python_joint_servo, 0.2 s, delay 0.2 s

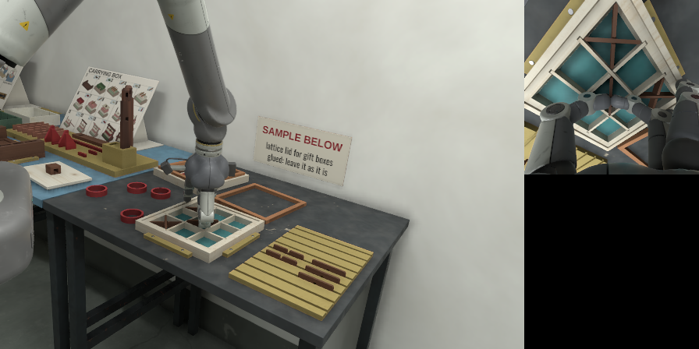R joints -7 34 17 115 -19 33 -52, 517 208 25, 3 9 -100, 26 96 10, 0, tips 0 -13 158, 30 111 168, 0 8 160, -30 110 168. Torso joints 702. Camera 175 -613 447, 49 81 -31, 87 -48 11
arm.servo_j([-0.129, 0.589, 0.302, 2.014, -0.338, 0.584, -0.911])
arm.gripper.move(0.000)
arm.move_thumb(0.000, -0.013, 0.158)
arm.move_index(0.030, 0.111, 0.168)
arm.move_middle(0.000, 0.008, 0.160)
arm.move_ring(-0.030, 0.110, 0.168)
torso.move(0.702)

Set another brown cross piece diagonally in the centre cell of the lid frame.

arm.servo_j([-0.144, 0.564, 0.288, 2.017, -0.320, 0.599, -0.859])
arm.gripper.move(0.005)
arm.move_thumb(0.000, -0.018, 0.158)
arm.move_index(0.030, 0.114, 0.166)
arm.move_middle(0.000, 0.014, 0.160)
arm.move_ring(-0.030, 0.113, 0.166)
